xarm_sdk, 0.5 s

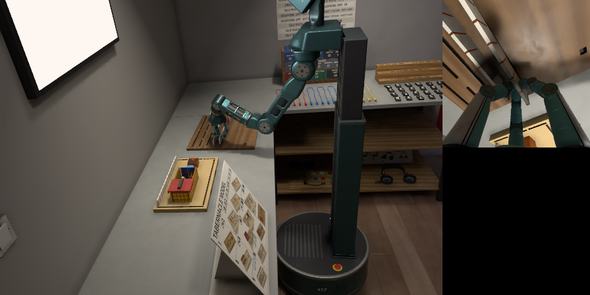R 538 -145 53, 1 0 -100, -50 86 0, 1, tips 0 -6 152, 12 7 152, -6 3 152. Base. Camera 107 1624 992, 21 -85 -48, -98 -17 -11
arm.set_servo_cartesian([537.5, -144.6, 53.1, -180.0, 0.3, -149.8])
arm.set_gripper_position(7)
arm.move_thumb(0.0, -5.9, 152.4)
arm.move_index(12.0, 6.9, 152.4)
arm.move_middle(-6.0, 3.5, 151.7)
base.move(0.0, 0.0, 0.0)

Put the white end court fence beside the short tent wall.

arm.set_servo_cartesian([537.4, -144.6, 65.9, -180.0, 0.2, -149.8])
arm.set_gripper_position(58)
arm.move_thumb(0.0, 11.2, 141.2)
arm.move_index(-10.0, -5.5, 137.0)
arm.move_middle(14.1, -8.0, 136.6)
